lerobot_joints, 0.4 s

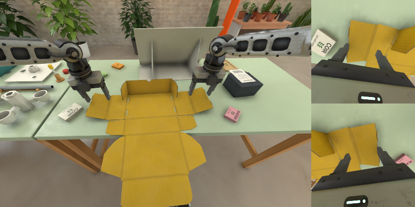R joints 105 35 -121 82 -70 68 34, 517 -205 61, -1 7 -100, 8 -99 -7, 80. L joints 106 48 -120 93 -77 69 44, 479 255 61, 0 -7 -100, 8 -99 7, 80. Torso joints 314. Base. Head 0 48. Camera 119 0 426, 67 0 -74, 0 -100 0
{"right_j1.pos": 104.9, "right_j2.pos": 35.3, "right_j3.pos": -121.5, "right_j4.pos": 81.6, "right_j5.pos": -70.1, "right_j6.pos": 67.6, "right_j7.pos": 34.3, "right_grip.pos": 73, "left_j1.pos": 105.9, "left_j2.pos": 48.2, "left_j3.pos": -120.0, "left_j4.pos": 92.8, "left_j5.pos": -76.7, "left_j6.pos": 68.9, "left_j7.pos": 43.8, "left_grip.pos": 73, "t1.pos": 314.1, "forward.pos": 0.0, "left.pos": 0.0, "turn_left.pos": 0.0, "pan.pos": 0.1, "tilt.pos": 47.9}

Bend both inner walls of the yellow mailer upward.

{"right_j1.pos": 101.1, "right_j2.pos": 36.3, "right_j3.pos": -124.0, "right_j4.pos": 79.6, "right_j5.pos": -70.5, "right_j6.pos": 62.5, "right_j7.pos": 30.8, "right_grip.pos": 73, "left_j1.pos": 101.1, "left_j2.pos": 50.1, "left_j3.pos": -121.1, "left_j4.pos": 91.2, "left_j5.pos": -78.8, "left_j6.pos": 64.1, "left_j7.pos": 40.7, "left_grip.pos": 73, "t1.pos": 314.7, "forward.pos": -0.1, "left.pos": 0.0, "turn_left.pos": 0.0, "pan.pos": 0.0, "tilt.pos": 47.9}
